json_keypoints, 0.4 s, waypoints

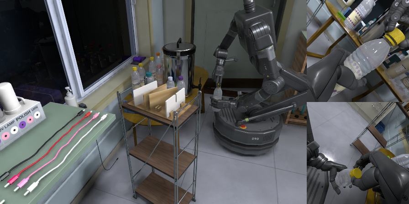R 263 70 548, 1 -1 -100, 29 96 0, 24, tips 16 28 124, 23 66 125, 6 67 125, -10 40 59, -21 40 54. L 286 39 416, 53 -85 -5, -85 -53 -1, 30, tips 18 -18 125, 24 -71 128, 4 -54 118, -13 -57 119, -28 -89 109. Base. Camera 534 1560 1278, 13 -85 -51, -99 -12 -6
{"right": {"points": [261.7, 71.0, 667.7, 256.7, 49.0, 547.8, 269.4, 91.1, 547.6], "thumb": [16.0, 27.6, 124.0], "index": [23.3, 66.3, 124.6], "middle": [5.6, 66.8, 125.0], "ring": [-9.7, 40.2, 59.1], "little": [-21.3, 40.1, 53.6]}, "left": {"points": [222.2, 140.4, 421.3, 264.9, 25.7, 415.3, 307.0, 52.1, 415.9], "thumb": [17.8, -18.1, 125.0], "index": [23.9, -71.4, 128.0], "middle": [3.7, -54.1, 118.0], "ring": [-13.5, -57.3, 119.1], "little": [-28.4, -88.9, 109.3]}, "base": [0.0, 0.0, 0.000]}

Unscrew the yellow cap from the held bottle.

{"right": {"points": [262.7, 70.9, 668.5, 272.4, 58.7, 548.7, 254.6, 81.8, 548.4], "thumb": [15.1, 44.0, 119.1], "index": [22.4, 59.6, 123.2], "middle": [5.6, 57.9, 122.1], "ring": [-9.7, 41.6, 56.5], "little": [-21.4, 41.3, 51.3]}, "left": {"points": [246.3, 150.3, 421.4, 258.6, 29.8, 415.3, 292.6, 38.3, 415.8], "thumb": [16.9, -25.8, 125.1], "index": [23.8, -68.5, 127.8], "middle": [4.0, -51.1, 115.8], "ring": [-13.3, -56.2, 118.7], "little": [-26.6, -88.9, 109.5]}}
